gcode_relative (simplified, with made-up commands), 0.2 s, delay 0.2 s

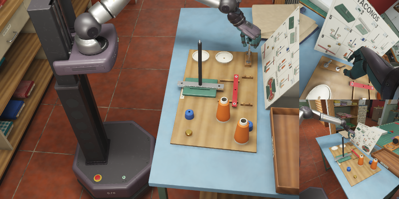R 767 49 128, 0 0 -100, 94 -35 0, 17, tips 15 24 124, 15 70 126, 6 43 74, -10 40 66, -22 39 59. Base. Camera 465 -1248 1186, -10 68 -73, 99 3 -11

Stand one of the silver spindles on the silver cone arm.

G91 G1 X0.1 Y-0.3 Z-4.4 A0.0 B0.0 C0.2 S17.1
M100 (index) -0.1 -1.9 0.3
